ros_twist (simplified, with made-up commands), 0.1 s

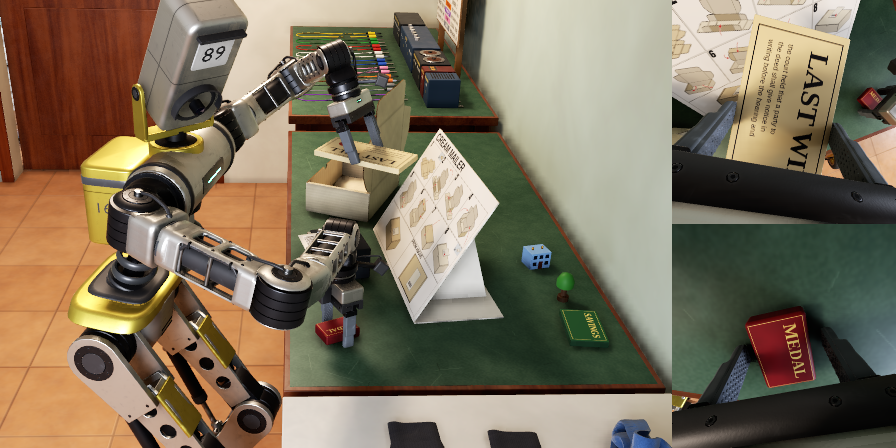R 367 -37 13, 0 0 -100, 63 -77 0, 76. L 367 252 282, 39 -12 -91, -31 -95 0, 97. Base. Camera 600 -1371 915, -16 88 -44, 98 19 3

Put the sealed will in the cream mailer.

right_twist: {linear: {x: 0.000, y: 0.001, z: -0.004}, angular: {x: 0.00, y: 0.00, z: 0.00}}
right_gripper: {position: 0.042}
left_twist: {linear: {x: 0.000, y: 0.000, z: 0.000}, angular: {x: 0.00, y: 0.00, z: 0.00}}
left_gripper: {position: 0.088}
cmd_vel: {linear: {x: 0.000, y: 0.000}, angular: {z: 0.00}}
